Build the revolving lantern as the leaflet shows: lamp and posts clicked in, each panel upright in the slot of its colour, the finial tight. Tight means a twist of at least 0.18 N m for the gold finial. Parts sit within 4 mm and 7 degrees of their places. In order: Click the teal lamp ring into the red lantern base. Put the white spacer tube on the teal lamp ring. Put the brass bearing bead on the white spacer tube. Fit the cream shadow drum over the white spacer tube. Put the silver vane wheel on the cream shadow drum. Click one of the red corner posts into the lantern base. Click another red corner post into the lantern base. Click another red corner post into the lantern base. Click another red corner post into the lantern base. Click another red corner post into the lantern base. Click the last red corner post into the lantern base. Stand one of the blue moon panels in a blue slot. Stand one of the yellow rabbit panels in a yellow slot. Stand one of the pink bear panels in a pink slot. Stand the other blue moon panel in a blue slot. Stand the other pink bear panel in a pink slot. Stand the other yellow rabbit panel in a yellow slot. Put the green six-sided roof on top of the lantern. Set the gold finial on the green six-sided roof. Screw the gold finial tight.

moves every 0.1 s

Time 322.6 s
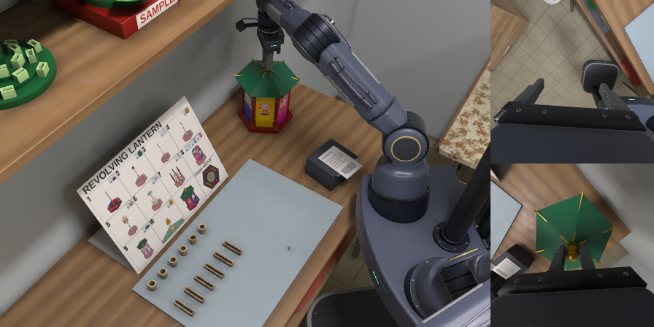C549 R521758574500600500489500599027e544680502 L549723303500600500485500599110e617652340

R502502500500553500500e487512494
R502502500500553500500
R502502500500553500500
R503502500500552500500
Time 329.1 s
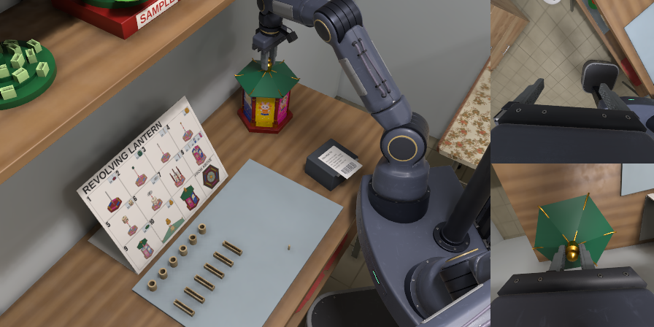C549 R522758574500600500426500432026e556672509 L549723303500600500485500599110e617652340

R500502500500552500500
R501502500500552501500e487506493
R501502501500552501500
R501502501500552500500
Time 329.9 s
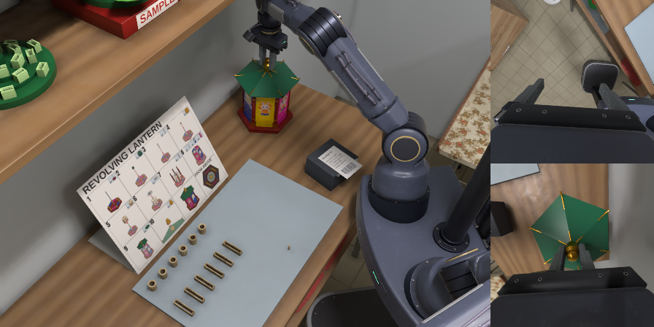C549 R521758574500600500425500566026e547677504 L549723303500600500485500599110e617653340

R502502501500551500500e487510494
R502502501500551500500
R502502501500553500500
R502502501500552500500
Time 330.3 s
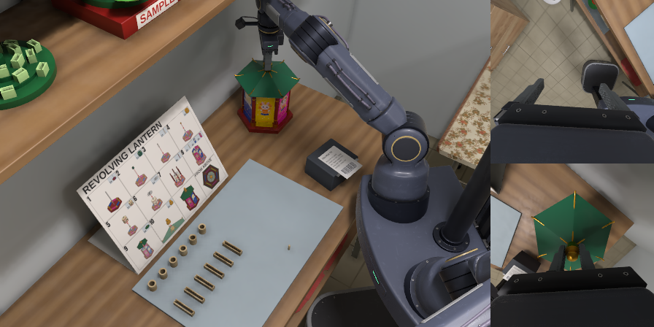C549 R521758574500600500503500600026e542681502 L549723303500600500485500599110e617652340

R503502500500551500500
R503502500500551500500e488512494
R503502500500552500500
R503502500500551500500
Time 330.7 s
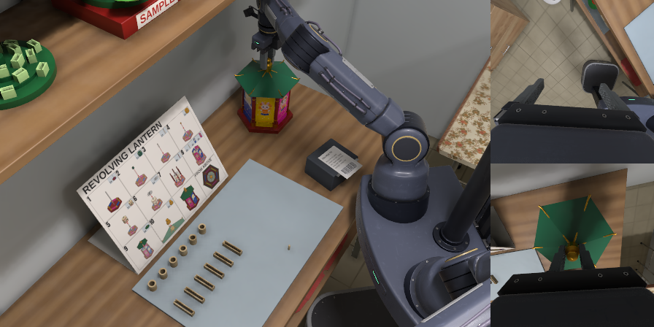C549 R521758575500600500572500570026e538685500 L549723303500600500485500599110e617652340

R503502499500548500500
R502502499500530500500
hold
hold
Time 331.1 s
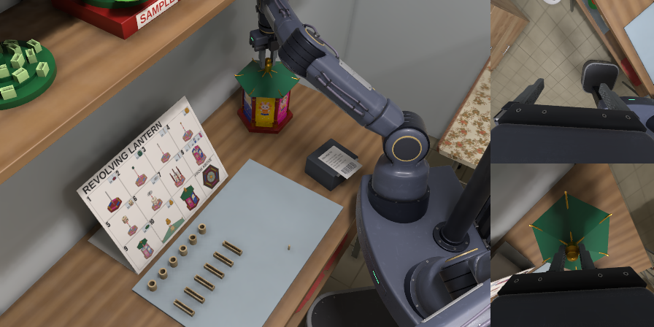C549 R521758575500600501592500539026e536687499 L549723303500600500485500599110e617652340

R502502499499500500500
hold
hold
R502502499500499500510
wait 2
R502502499499500500500
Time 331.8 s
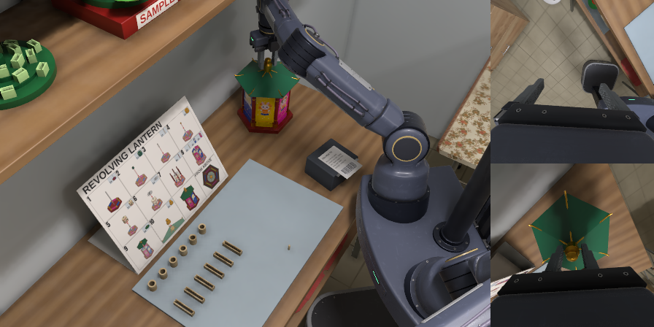C549 R521759575500600501592500539036e536687499 L549723303500600500485500599110e617652340

R501500499499496500500
R501499499500477500500
R501499500500457500500e505494502
R501499500500449500500
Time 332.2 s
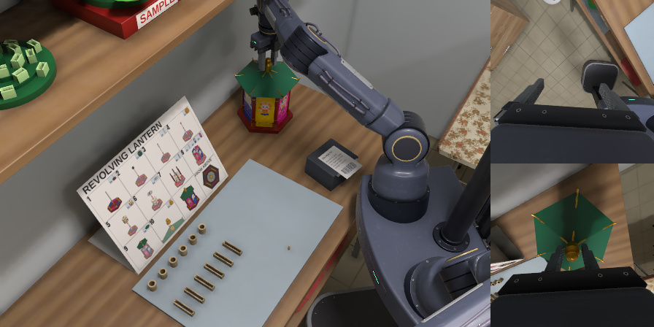C549 R521759575500600500574500567036e538686499 L549723303500600500485500599110e617652340

R500499500500446500500
R501499499500447500500
R501499499501447500500
R501499498500446500500e509491503
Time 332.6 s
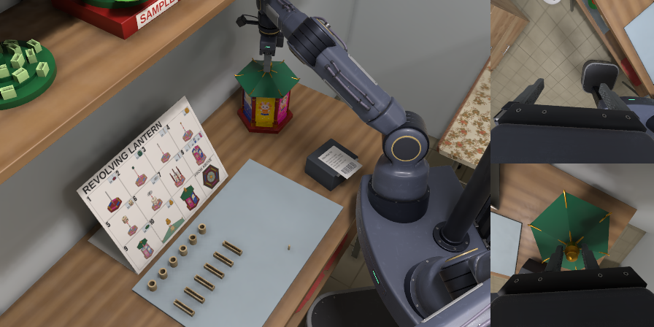C549 R521759575500600500502500600036e542681501 L549723303500600500485500599110e617652340

R501498499500448500500
R501498499500446500500
R502499499500447500500
R502499500500448500500
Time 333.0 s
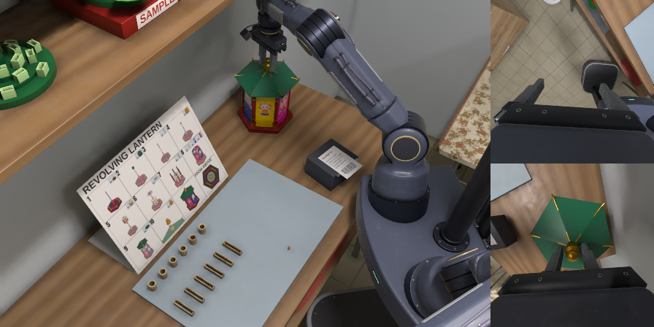C549 R521759574500600500430500571036e547677504 L549723303500600500485500599110e617652340

R502499500500447500500e509495505
R502499500500446500500
R501499499500447500500
R501498499500446500500
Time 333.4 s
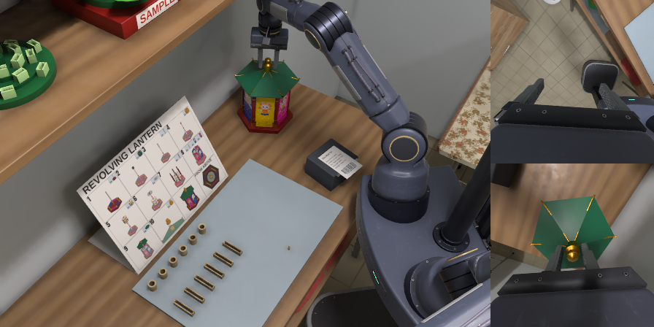C549 R521759574500600500400500498036e551675506 L549723303500600500485500599110e617653340

R502499500500447500500
R502499500500447500500
R502499500500446500500
R501499500500446500500
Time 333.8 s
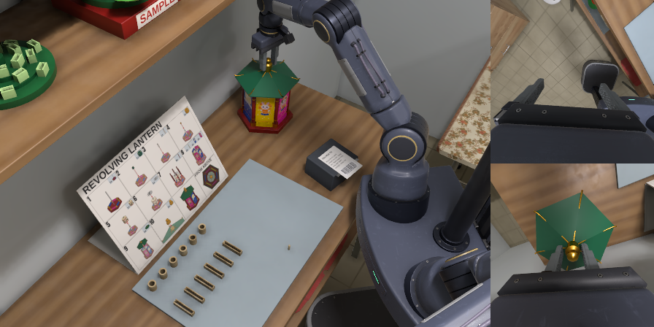C549 R522759574500600500431500427036e557672510 L549723303500600500485500599110e617653340

R501499501501446500500e507498505
R501498501501447500500
R501499500500446500500
R501499500500448500500
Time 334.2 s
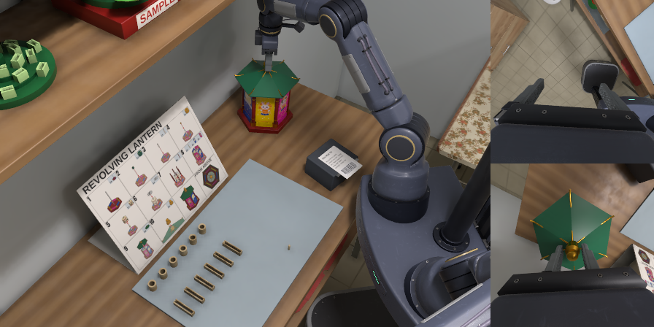C549 R522758575500600500506500400036e560672512 L549723303500600500485500599110e617653340

R501499500500451500500
R501499500500469500500
R501499500500488500500
hold
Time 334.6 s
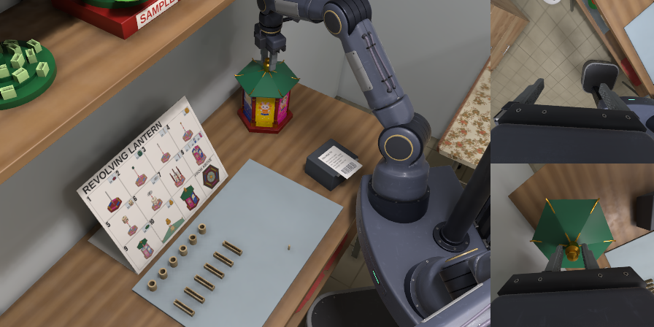C549 R522758575500600500551500414036e563671514 L549723303500600500485500599110e617653340

R501499499500500500492
hold
hold
hold
hold
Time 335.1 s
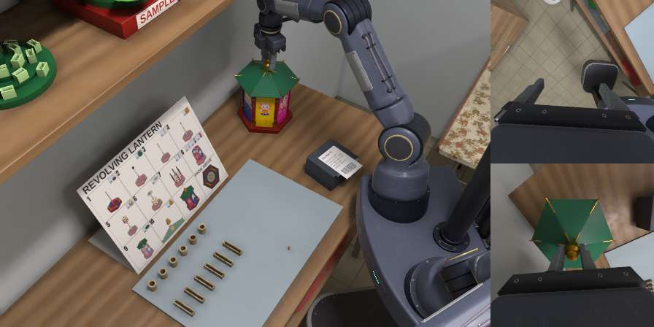C549 R522758575500600500551500414028e563671514 L549723303500600500485500599110e617653340

R501499500500500500492
hold
hold
R501499500500504500500
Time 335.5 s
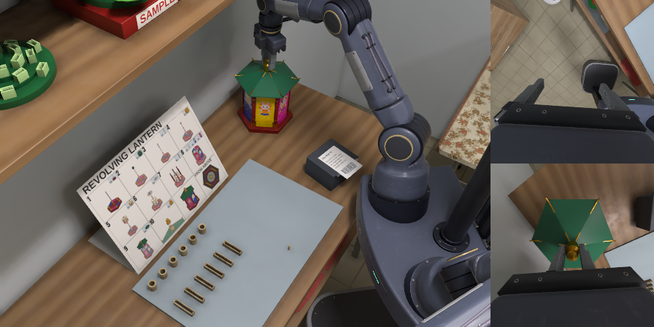C549 R522758575500600500551500414027e563671514 L549723303500600500485500599110e617653340

R502500500500523500492
R502500499500543500500
R501500499500551500500e489501492
R501501499500553500500
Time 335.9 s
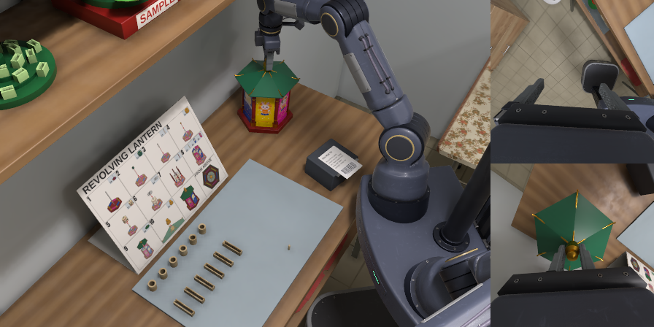C549 R522758574500600500501500400027e560671512 L549723303500600500485500599110e617652340

R501501499500554500500
R501501499500554500500
R501502500500554500500
R501502500500554500500
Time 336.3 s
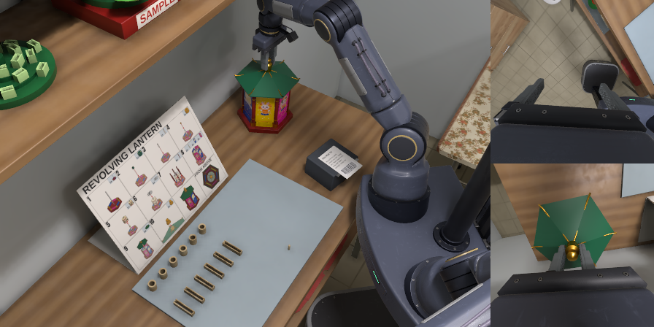C549 R522758574500600500428500430027e556672509 L549723303500600500485500599110e617652340

R501502500500554500500
R501502500500553500500e487507491
R501502500500553500500
R501502500500553500500
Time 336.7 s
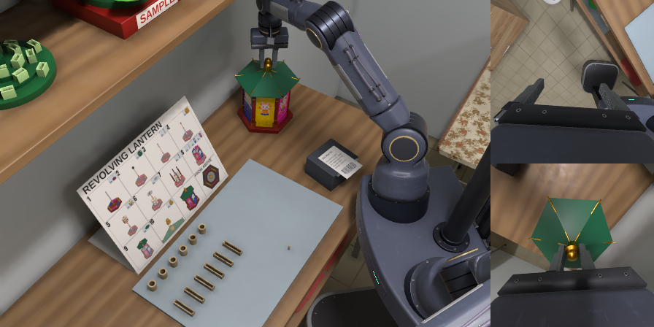C549 R521758574500600500400500504027e551675506 L549723303500600500485500599110e617653340

R501502500500553500500
R501502500500554500500
R501502500500554500500
R501502500500553500500e486510493
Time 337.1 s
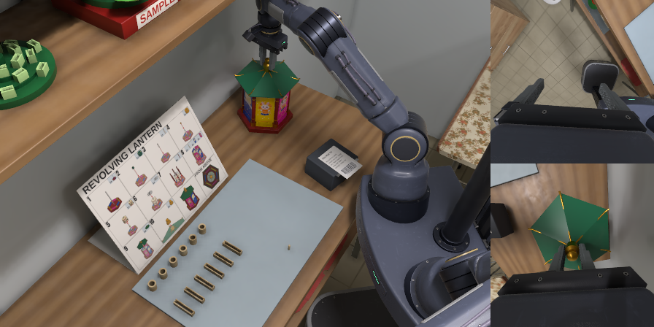C549 R521758574500600500434500575027e547678504 L549723303500600500485500599110e617653340

R501502500500553500500
R502502500500554500500
R502502500500555500500
R502502500500556500500
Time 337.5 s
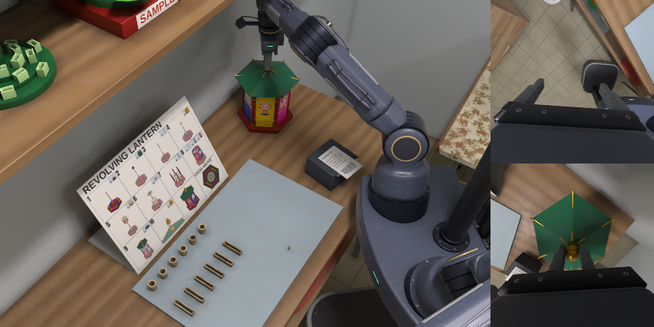C549 R521758574500600500507500600026e542681501 L549723303500600500485500599110e617652340

R502502500500554500500e487513494
R501502500500555500500
R501502501500555500500
R502502500500552500500
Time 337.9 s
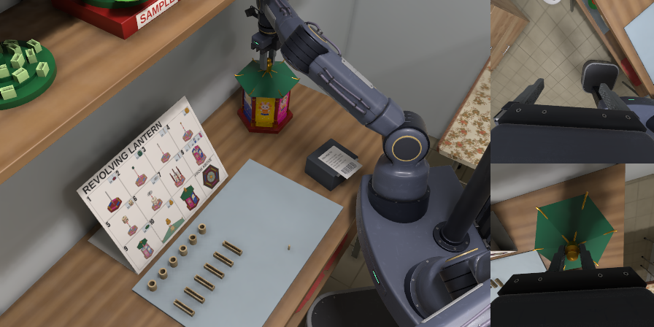C549 R521759575500600500576500565027e537686499 L549723303500600500485500599110e617652340

R502501500501534500500
R502501499500513500500
hold
hold
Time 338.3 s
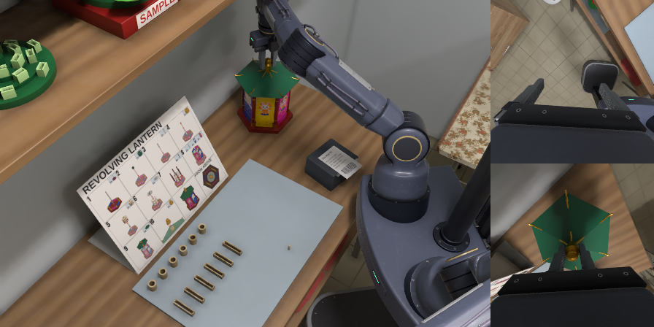C549 R521759575500600501592500540027e536687499 L549723303500600500485500599110e617652340

R501501500500501500510
hold
hold
hold
hold
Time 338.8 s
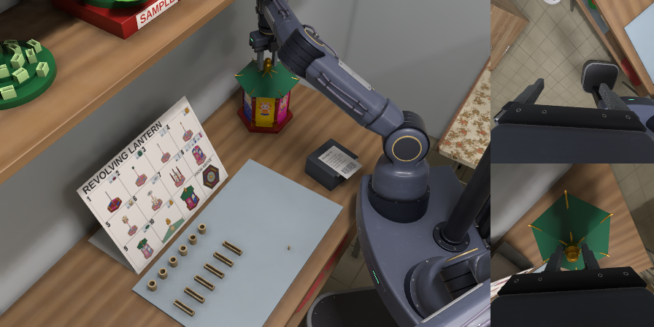C549 R521759575500600501592500539037e536688499 L549723303500600500485500599110e617652340

hold
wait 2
R501491499
R501482499
R502477500
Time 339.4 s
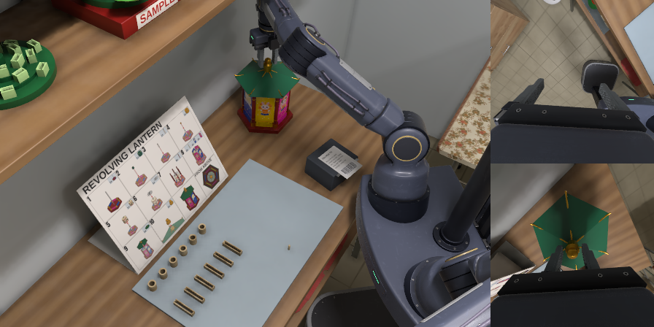C549 R521756575500600501592500539037e537686498 L549723303500600500485500599110e617652340

R502476499500499500540e504494499
R506470493499498500540e507488493
R512464484500496500540e511478484
R523471472500492500540e514471471
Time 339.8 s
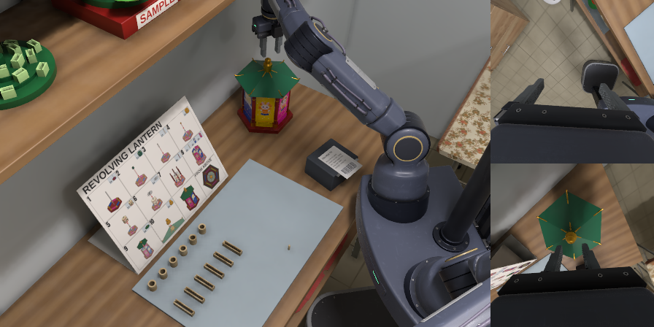C549 R524743572500600501591500542045e540680495 L549723303500600500485500599110e617653340

R531482461500489500540e517467461
R533490458500489500540e520469460
R532492459499489500536e521474462
R526494468499491499500e517482471
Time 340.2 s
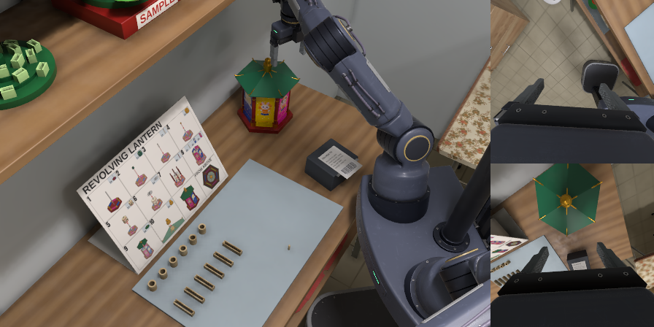C549 R537737555499600501583501556103e549667478 L549723303500600500485500599110e617653340

R518496479500494499500
R509499490500497499500
R504500497
hold
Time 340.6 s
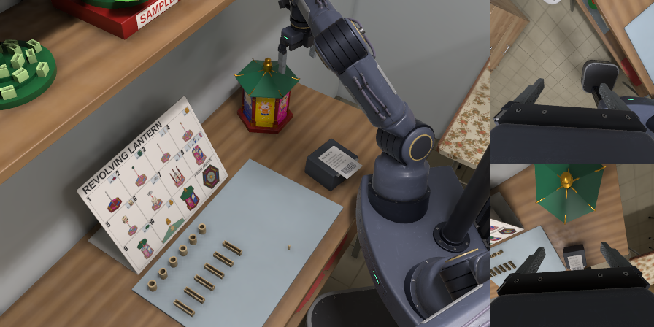C549 R541736549500600501579500561110e552663473 L549723303500600500485500599110e617652340

hold
hold
hold
hold
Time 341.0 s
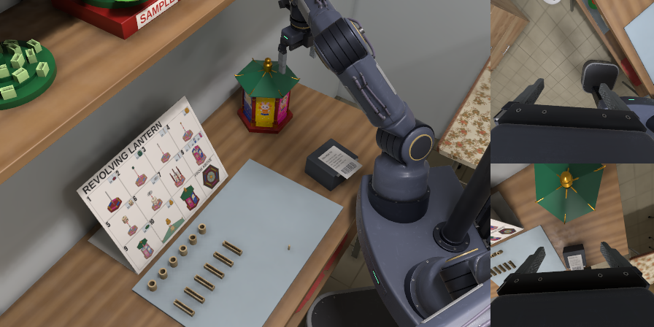C549 R541736549500600500579500561110e552663473 L549723303500600500485500599110e617652340

hold
hold
hold
hold
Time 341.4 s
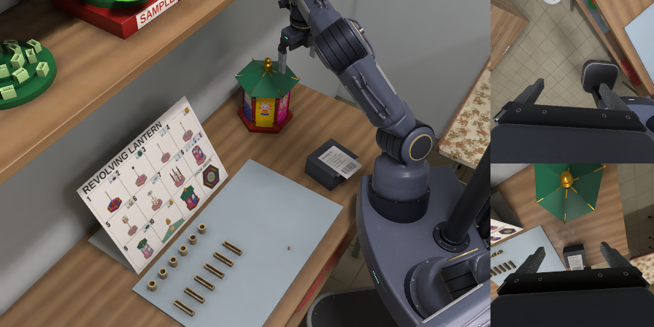C549 R541736549500600500579500561110e552664473 L549723303500600500485500599110e617652340

done
